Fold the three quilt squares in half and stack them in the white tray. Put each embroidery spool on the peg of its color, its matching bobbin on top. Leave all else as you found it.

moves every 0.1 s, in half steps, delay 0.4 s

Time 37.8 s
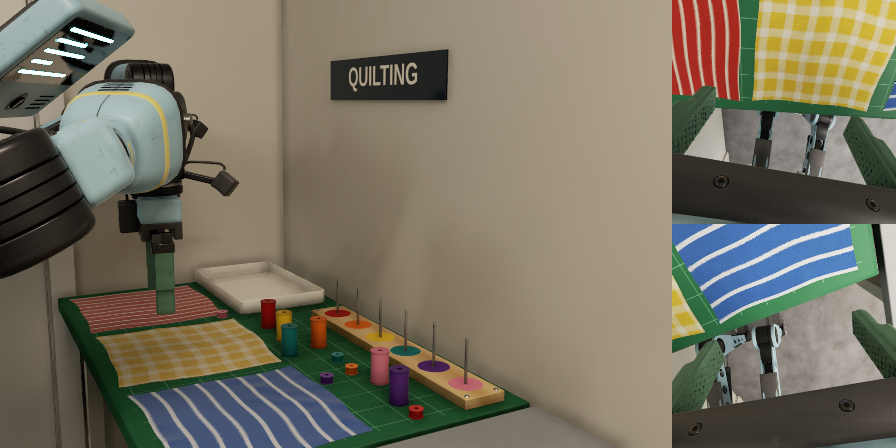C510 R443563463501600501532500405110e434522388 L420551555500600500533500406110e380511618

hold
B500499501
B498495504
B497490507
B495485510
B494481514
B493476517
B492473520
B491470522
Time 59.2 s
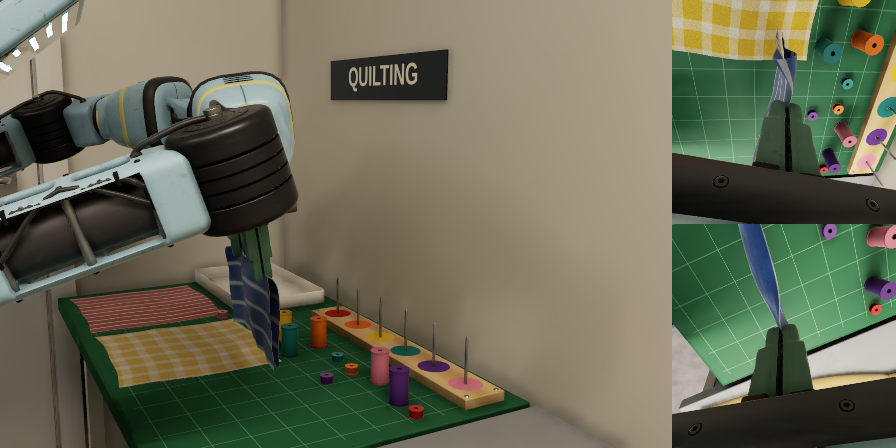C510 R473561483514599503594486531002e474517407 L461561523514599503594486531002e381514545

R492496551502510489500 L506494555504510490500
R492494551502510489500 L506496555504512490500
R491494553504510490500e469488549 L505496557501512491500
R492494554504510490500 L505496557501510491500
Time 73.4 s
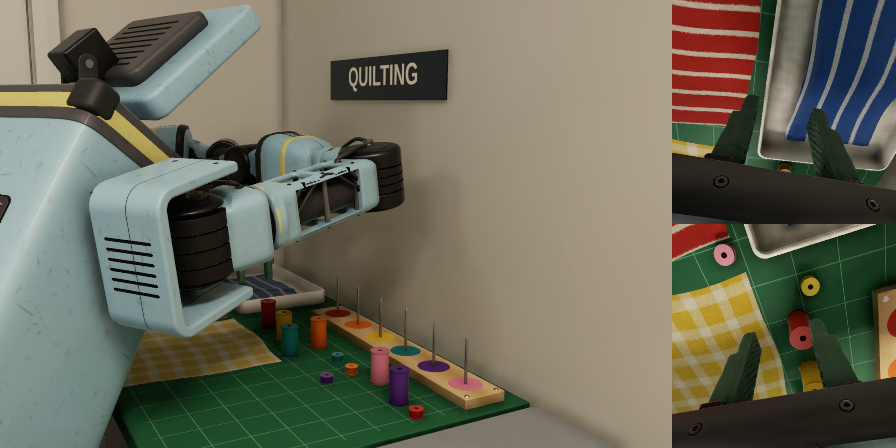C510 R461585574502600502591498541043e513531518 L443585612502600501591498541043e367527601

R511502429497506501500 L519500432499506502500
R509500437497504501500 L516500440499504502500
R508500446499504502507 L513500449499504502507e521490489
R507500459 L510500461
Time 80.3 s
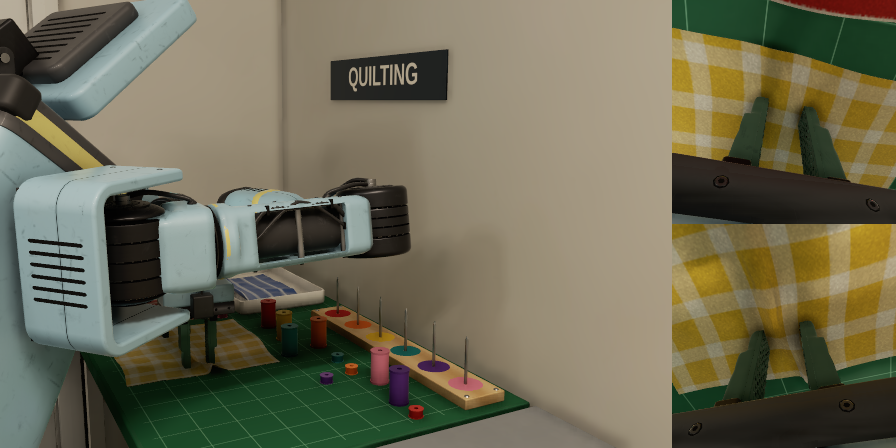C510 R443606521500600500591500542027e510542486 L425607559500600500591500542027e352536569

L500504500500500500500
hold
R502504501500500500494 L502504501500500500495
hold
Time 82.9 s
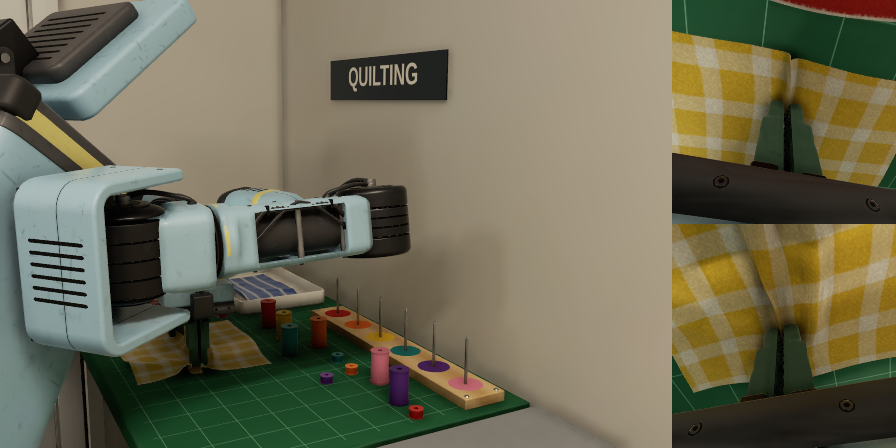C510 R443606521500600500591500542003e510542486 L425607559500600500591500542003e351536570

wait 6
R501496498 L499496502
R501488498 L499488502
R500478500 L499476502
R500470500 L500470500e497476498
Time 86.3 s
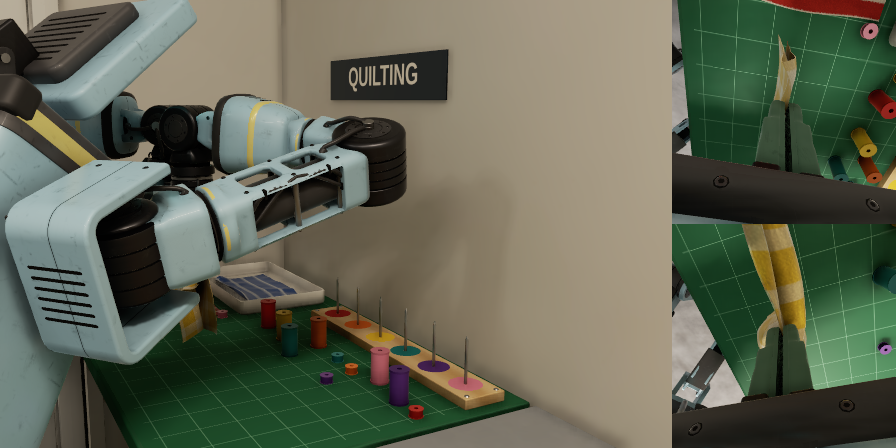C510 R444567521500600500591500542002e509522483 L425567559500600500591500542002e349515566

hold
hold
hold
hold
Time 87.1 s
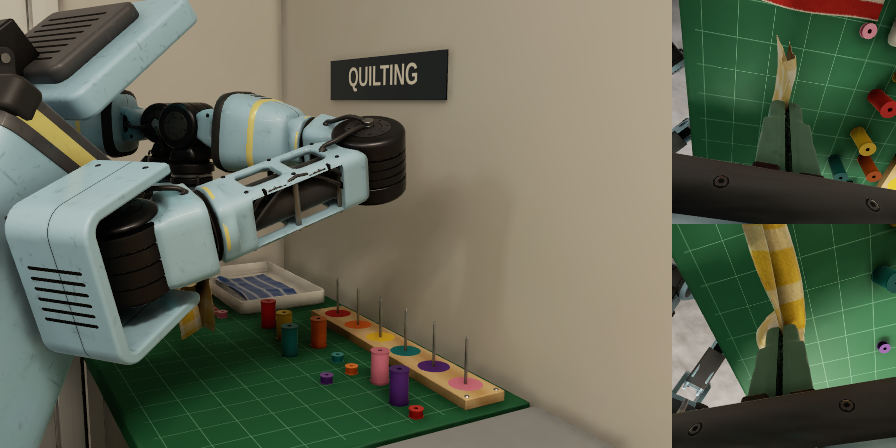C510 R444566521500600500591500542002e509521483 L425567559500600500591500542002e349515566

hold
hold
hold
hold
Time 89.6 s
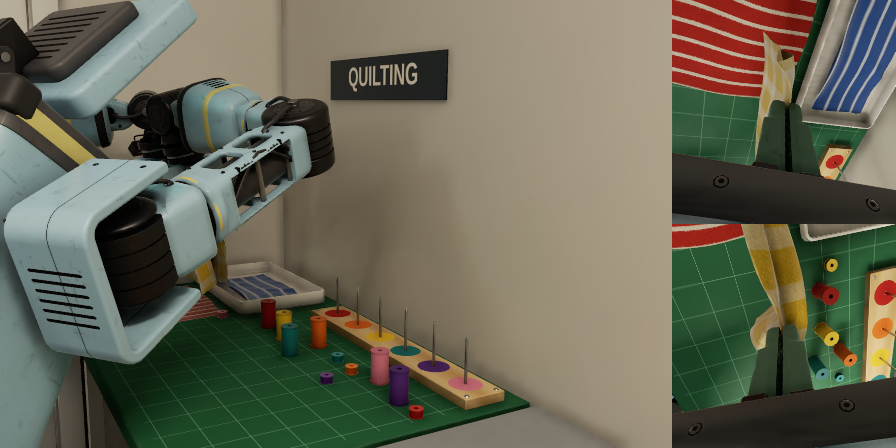C510 R441560566520597513583476550002e484515506 L419560601520597513583476550002e336519570

R496492540506498494500 L495494539503496495500e504496498
R497494531505498496500 L496496528502498497500e504496498
R501494522502498497500 L497494520502498497500
R500498512 L498498511
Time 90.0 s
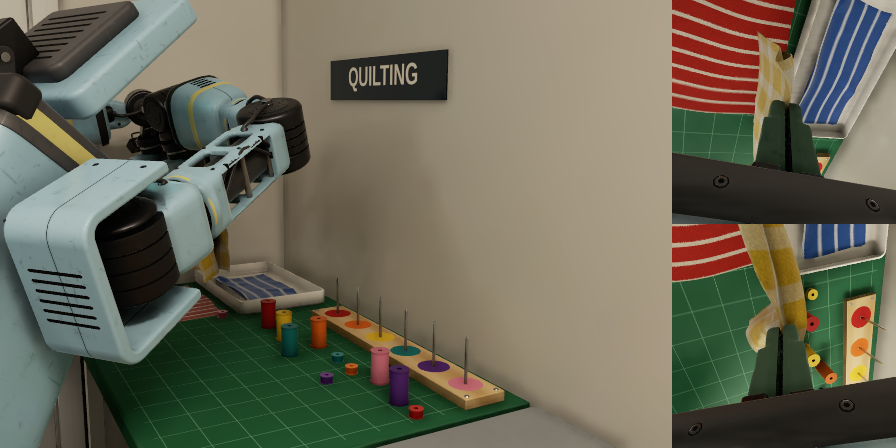C510 R440558578525595516580470551002e474515511 L417558613526595516581470551002e336520570

hold
hold
hold
hold
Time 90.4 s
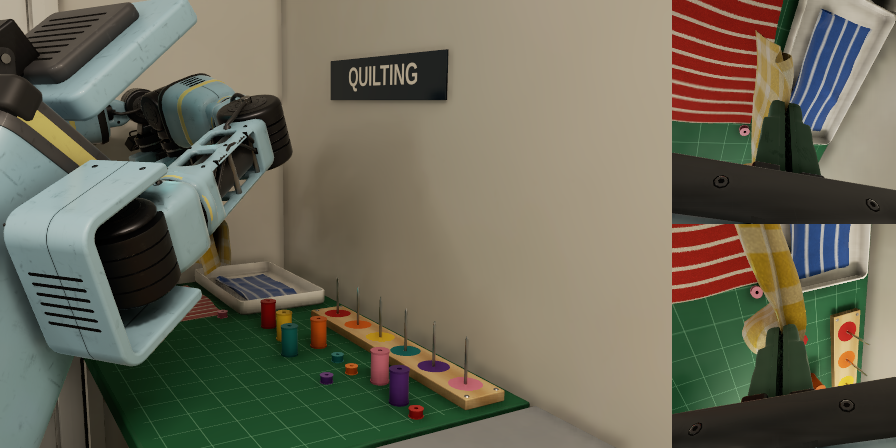C510 R439556585528594519579466552002e468514513 L416557619528594519579466552002e336520570

hold
hold
hold
hold
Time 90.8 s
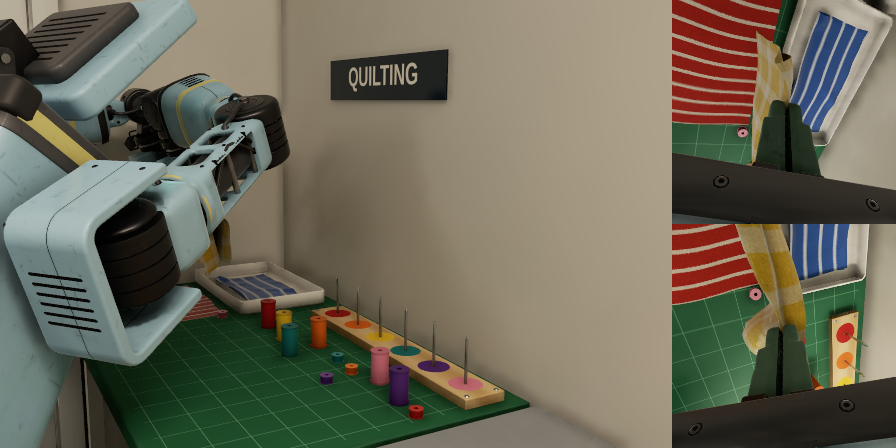C510 R439556586529594519579466552002e467514513 L416557620529594519578466552002e336520570

hold
hold
hold
hold
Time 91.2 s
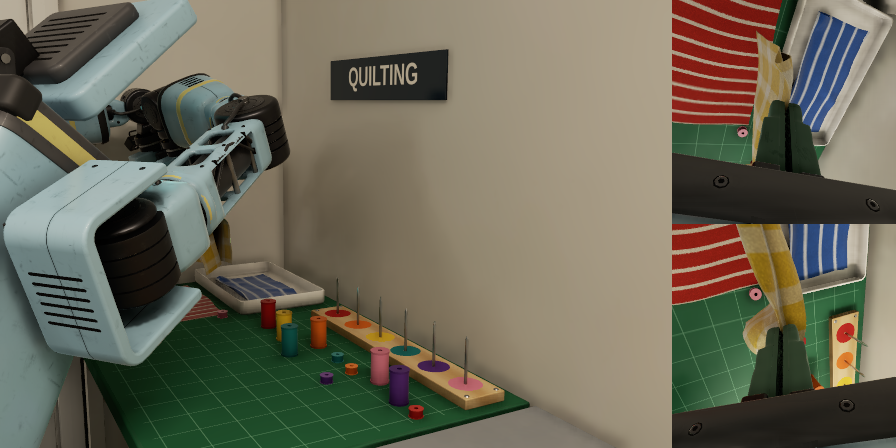C510 R439556586529594519579466552002e467514513 L416557620528594519578466552002e336520570

hold
B502500499
B512500494
B527499487
B542498481
B550497477
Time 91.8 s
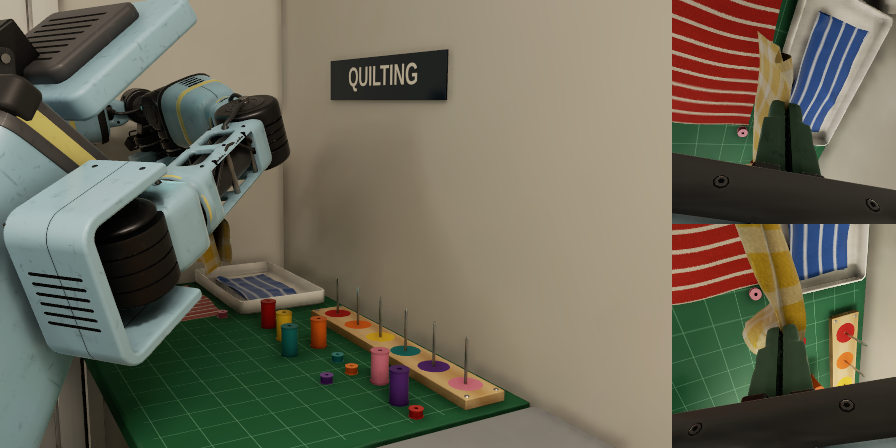C510 R439556586529594519579466552002e467514513 L416557620528594519578466552002e336520570

B551497476
B545498479
B533499485
B516499492
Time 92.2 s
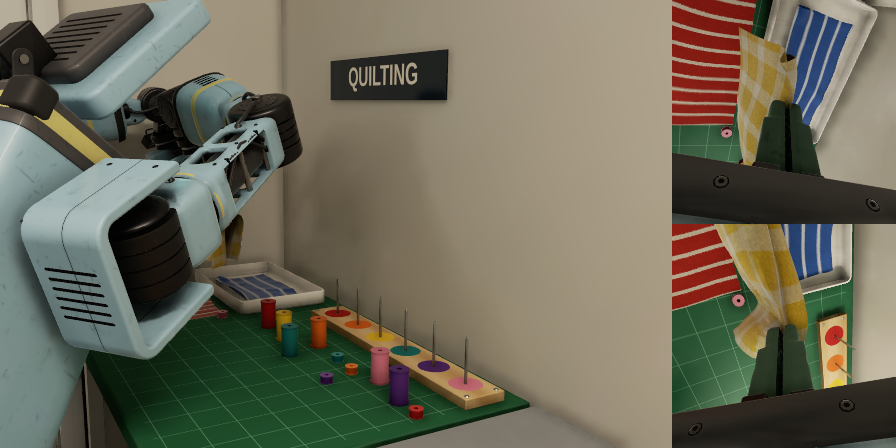C510 R448556592529594518580465549002e474514519 L426556627529594518580465549002e345520581

hold
hold
hold
hold
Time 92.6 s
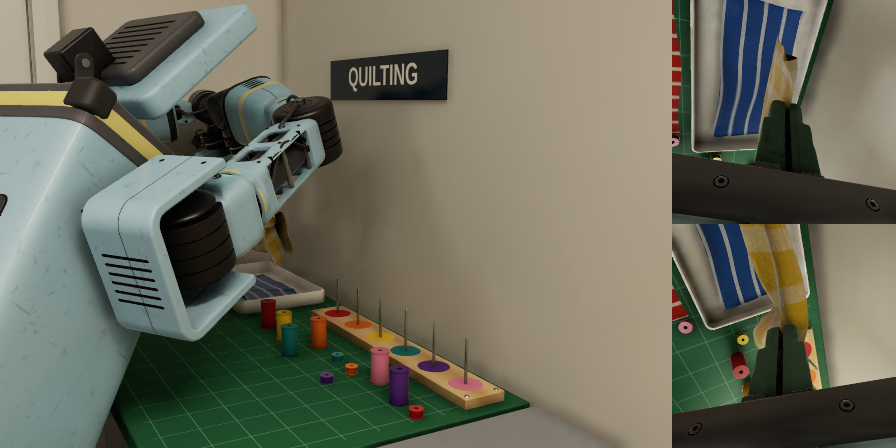C510 R466557605530594516583466544002e488514530 L446557641530594516583466545002e363520599

hold
hold
hold
hold
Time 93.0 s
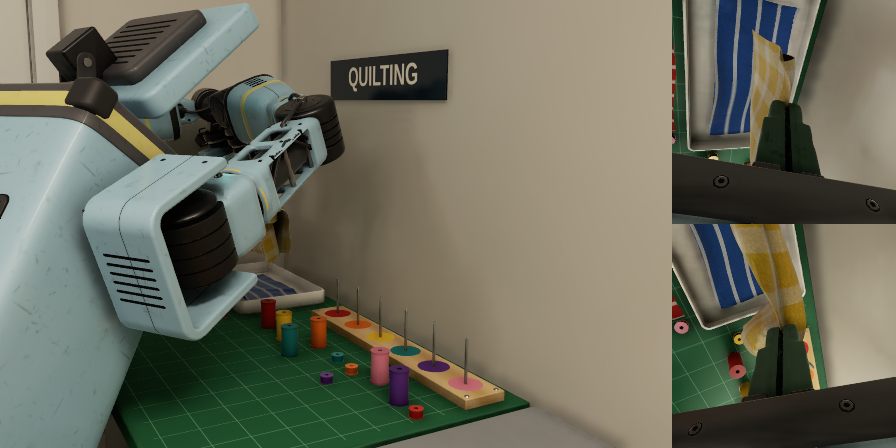C510 R467556605530594516583466544002e488514530 L448556641530594516583466544002e364520600

hold
hold
hold
hold
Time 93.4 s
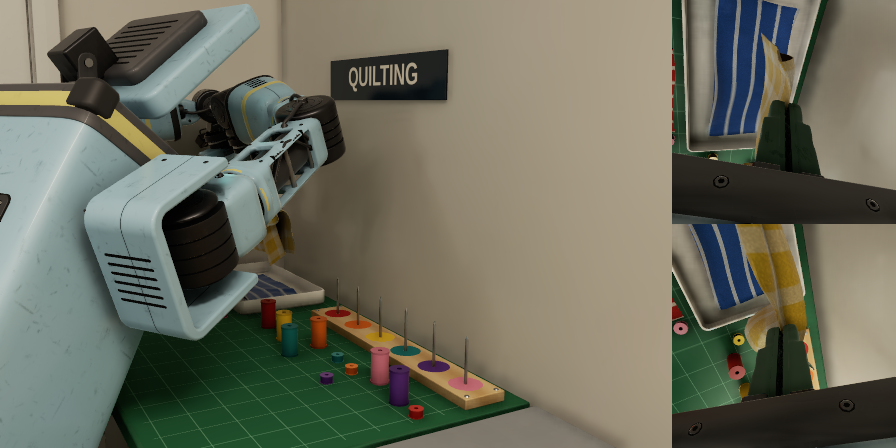C510 R468556605530594516583466544002e488514531 L448557641530594516583466544002e364520600

hold
hold
hold
hold
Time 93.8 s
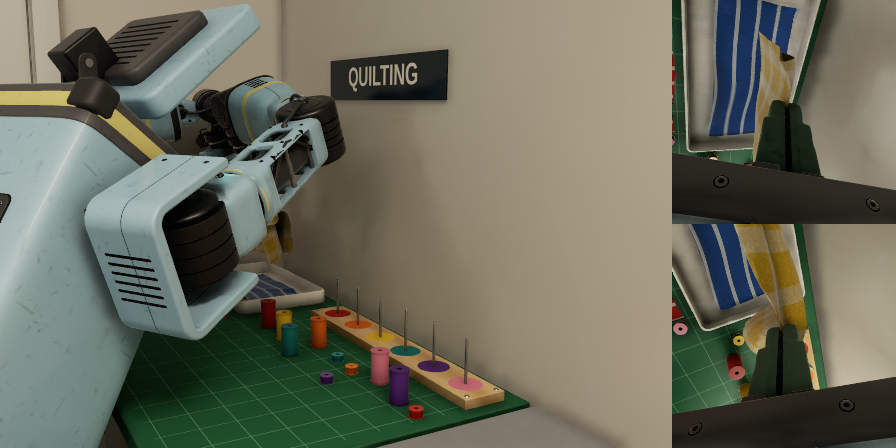C510 R468556605530594516583466544002e488514531 L448557642530594516583466544002e364520600

hold
hold
hold
hold
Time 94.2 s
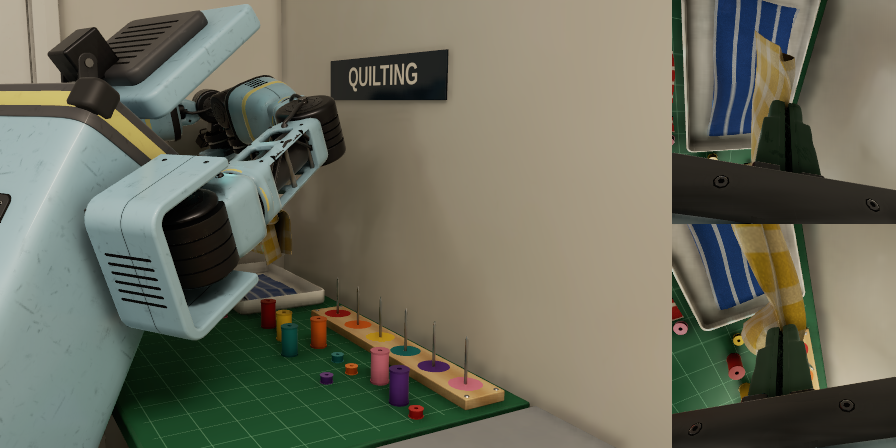C510 R468556605530594516583466544002e488514531 L448557642530594516583466544002e364520600

hold
hold
hold
hold
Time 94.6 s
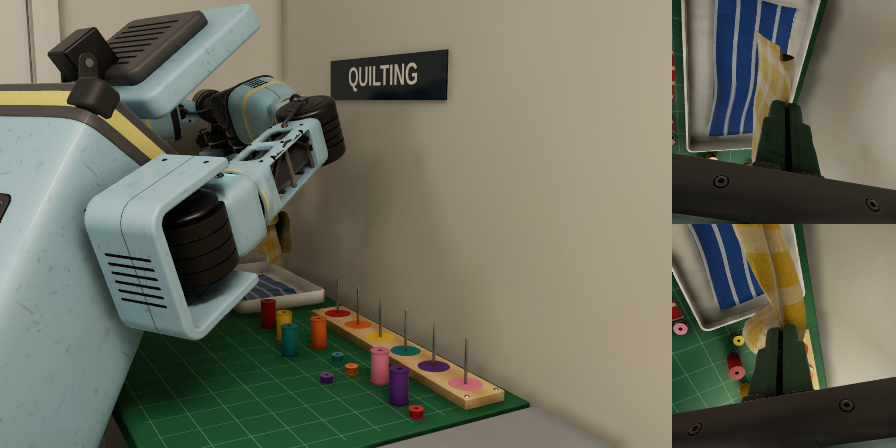C510 R468556605530594516583466544002e488514531 L448557642530594516583466544002e364520600

hold
hold
hold
R504504505501500498500 L502504504501500498500
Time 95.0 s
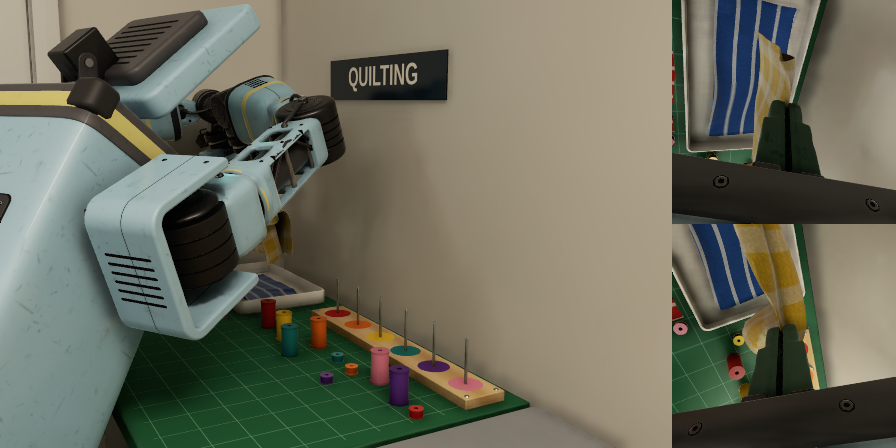C510 R468556605530594516583466544002e488514531 L448557642530594516583466544002e364520600

R505508510502500497500 L505508510502500497500
R509512515502500497500 L508512517502500497500
R512514519503500495500 L512514519503500495500
R515516521504500493500 L515516521504500493500
R515516521504500493500 L514516523504500493500
R514516523504500493500 L513516525503500495500
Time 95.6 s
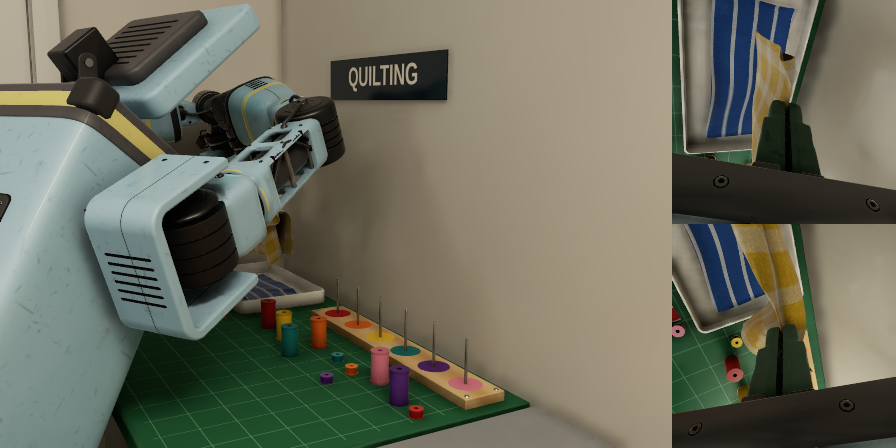C510 R468557606531594516583465543002e488515531 L448557643531594517583465544002e364521600

R514516523503500492500 L513518525503500495500
R515516521503500492500 L514518523504500493500
R515518521504500493500 L512518522504500493500
R514520518504500493500 L513518520503500492500
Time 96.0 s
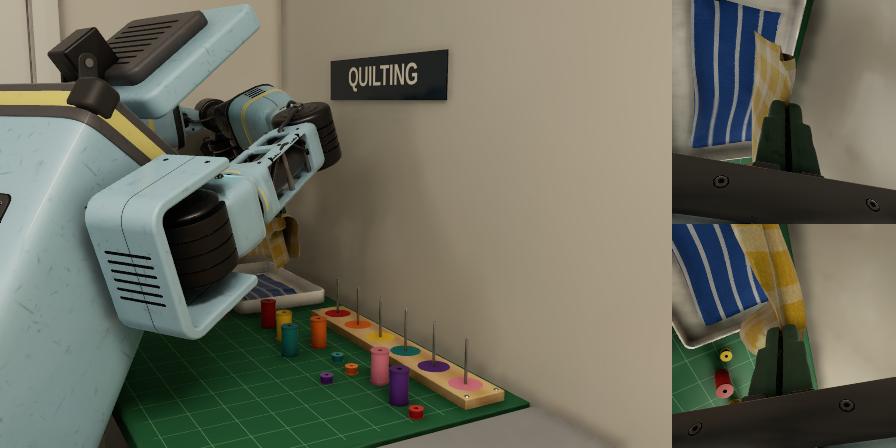C510 R471561611535592518581460542002e486517533 L451561647535592519581460543002e366523600

R516520517504500493500 L514520518503500492500
R514522516503500495500 L514522516504500493500
R514524511502500497500 L513526513
R514526508502500497500 L513528510502500497500
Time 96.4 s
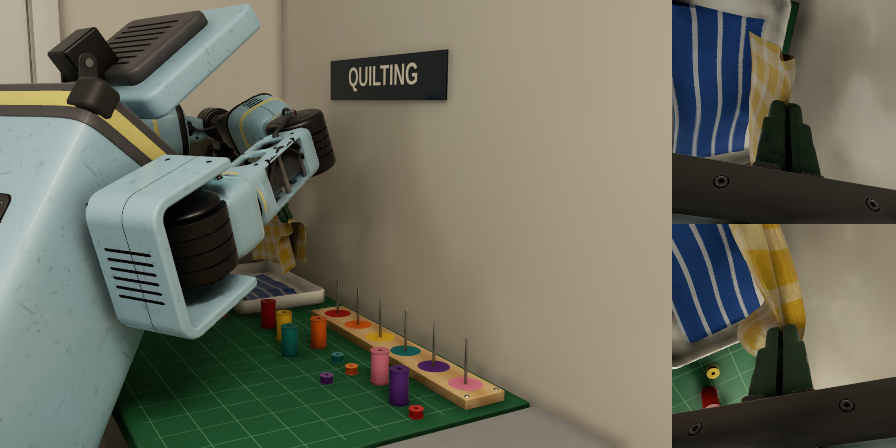C510 R474565615540589521579455541002e484520535 L454565652539590521579456541002e368527601

R512526507503500495500 L512526507502500497500
R505528503e502508501 L504528505
R498528499499500502500e501508503 L497526501
R488524493497500505500e503506499 L487526494498500503500
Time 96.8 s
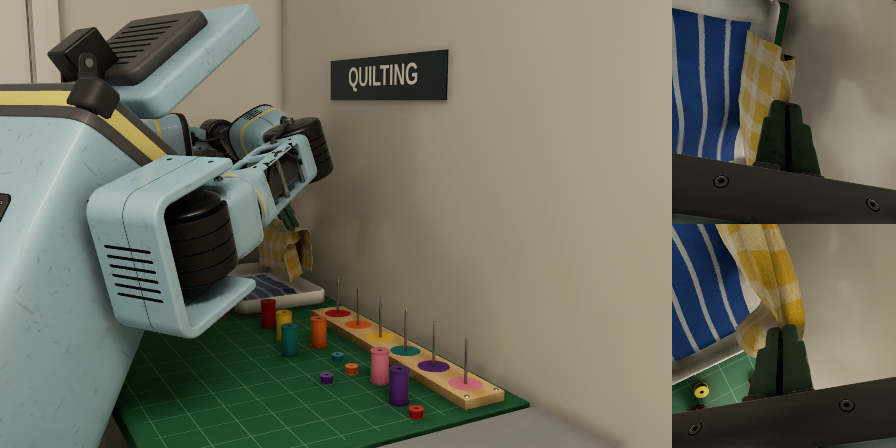C510 R477569618543588522578452540002e483523536 L457569655543587522578452541002e370530601

R481524488495500508500 L479522489495500508500
R480522487495500508500 L477520488495500511500
R478522486495500508500 L477520488496500510500
R478522486495500508500 L477522488495500508500
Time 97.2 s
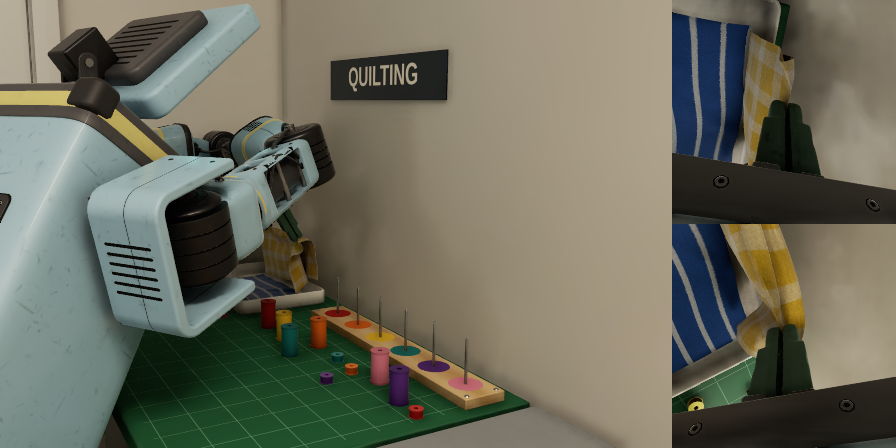C510 R479576620544587523577450540002e484525536 L458575656544587523577450540002e371534601

R477522488495500508500 L477522488495500508500
R479524489495500508500 L479522489496500510500
R480524487495500508500 L479522489496500510500
R480524487495500508500 L479524489495500508500
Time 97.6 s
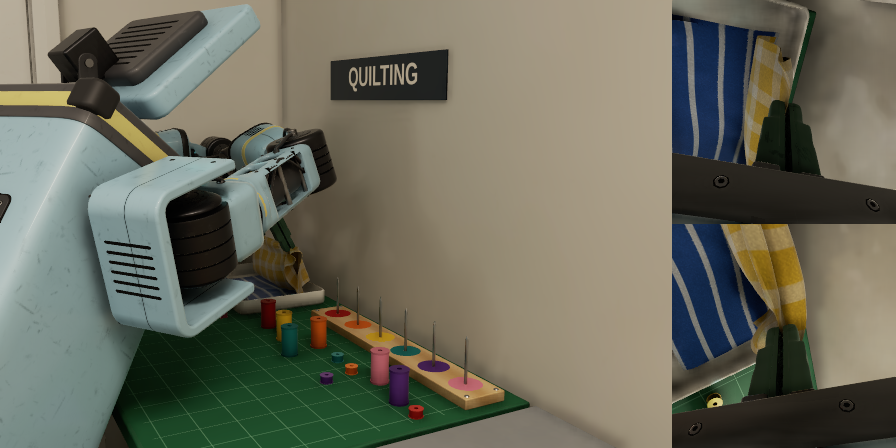C510 R474580617539590520580456542002e485527536 L454580654539590520580456541002e368535602

R480524490496500507500 L480524490496500507500
R480524490496500507500 L480524490496500507500
R480524487495500508500 L479524492497500508500
R480524487495500508500 L480524490496500510500
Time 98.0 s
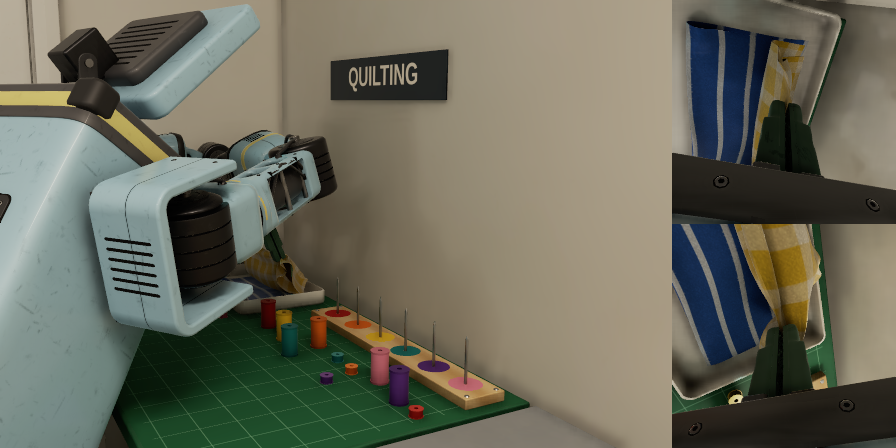C510 R469585614533593517582463543002e485530537 L449585651532593517583463543002e365536603

R481524488495500508500 L479524489495500508500
R479524489495500508500 L479522489495500508500
R479524489496502510500 L479522489496500510500
R479522489496500510500 L478522491496498510500
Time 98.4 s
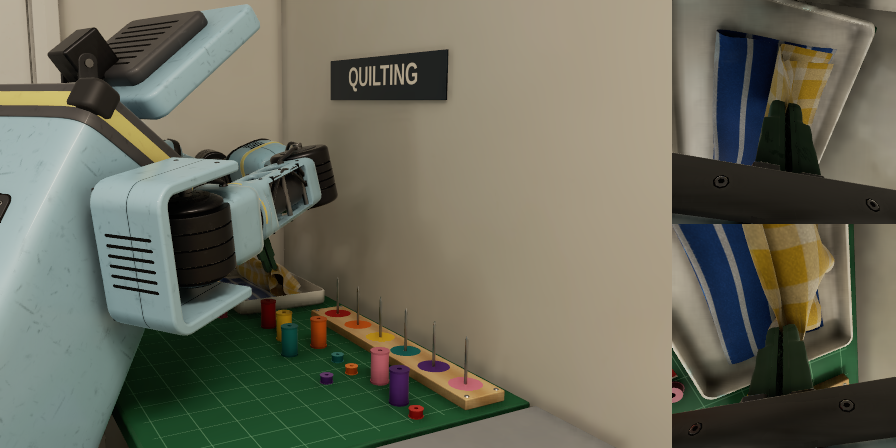C510 R465591612527595514584469545002e485533537 L445590649527595514584469544002e363537603

R480522487495500508500 L479522489494498510500
R480520487495500508500e499506502 L480518490495500508500
R483516489495500508500 L482516491497500508500
R488510493496500507500 L485512493499500506500
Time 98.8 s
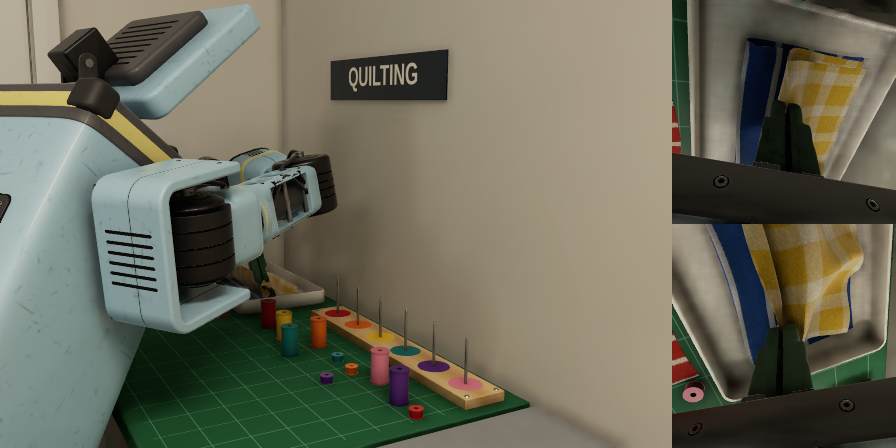C510 R461595610522597511586476545002e486537537 L441595647522597511586475545002e362538604

R492508495 L490508496497500505500
hold
L498502499
hold
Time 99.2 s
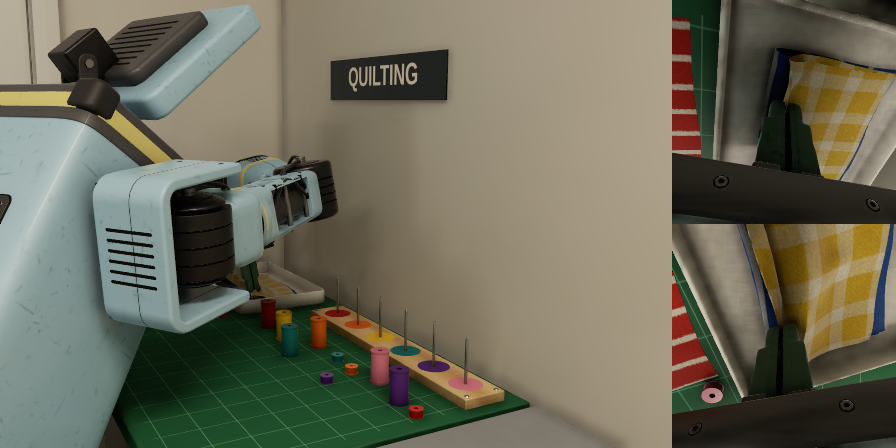C510 R456600607514599508587484546002e486539537 L436600644515599508587483546002e360540604

hold
R498500499499500502510 L498500499499500502510
R495500497498500503516 L496498500499500502516
R495500497 L497498498499502502500
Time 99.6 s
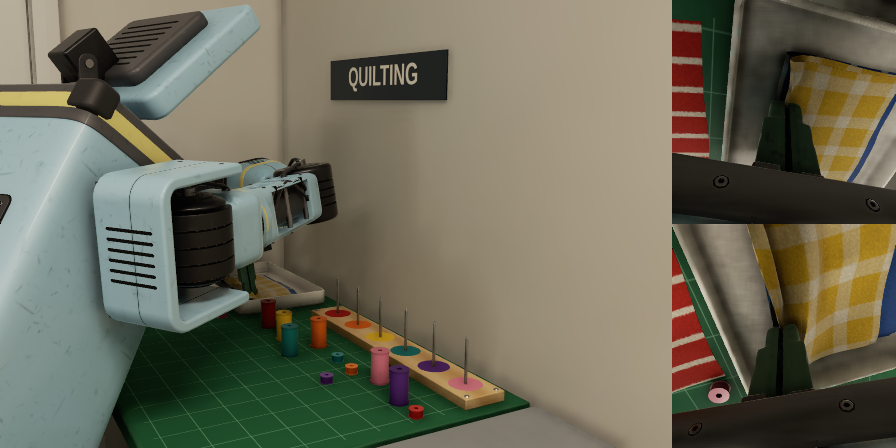C510 R455601607513599507588485546002e486540537 L434601644513599506588486546002e360540604

R495500497499500502505 L495498497499500502505
R495498497499500502500 L495498497499500502500
R495498497499500502505 L497498498498500503505
R497498498498500503500 L497498498
